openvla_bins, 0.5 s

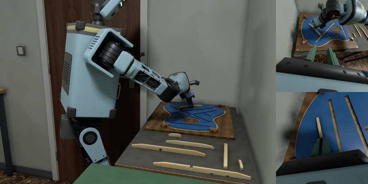R 344 81 1627, 40 78 48, 32 37 -87, 8. L 74 -102 1667, 69 67 -27, -52 21 -83, 36. Base. Camera 1360, 0 -97 -24

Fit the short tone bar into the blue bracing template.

129 130 130 117 129 122 0 128 128 128 128 128 128 84 128 128 128
